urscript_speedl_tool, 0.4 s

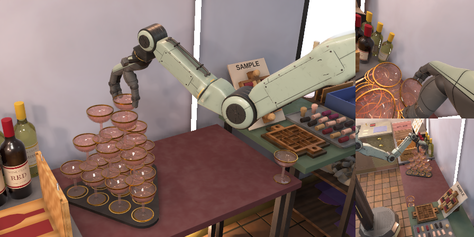R -167 541 1224, 0 100 0, -69 1 73, 78, tips 20 8 149, 31 105 150, 8 104 150, -13 51 67. Base. Camera 1638, 1 45 89, 100 -2 0

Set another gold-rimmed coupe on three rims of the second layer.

speedl(in_tool([0.004, -0.003, 0.038, 0.00, 0.00, 0.00]), a=5)
rq_move(117)
set_thumb([0.000, 0.000, 0.000])
set_index([0.000, 0.000, 0.000])
set_middle([0.000, 0.000, 0.000])
set_ring([0.000, 0.000, 0.000])
set_base([0.000, 0.000, 0.000])
